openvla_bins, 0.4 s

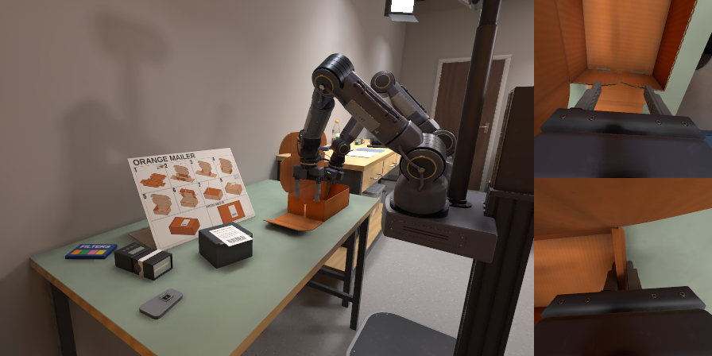R 291 67 1350, -19 93 33, 59 -16 79, 12. L 158 72 1117, -2 97 23, 81 15 -56, 75. Base. Camera 415, 2 -97 -23

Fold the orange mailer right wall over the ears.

124 143 136 135 127 136 22 128 128 128 128 128 128 174 128 128 128
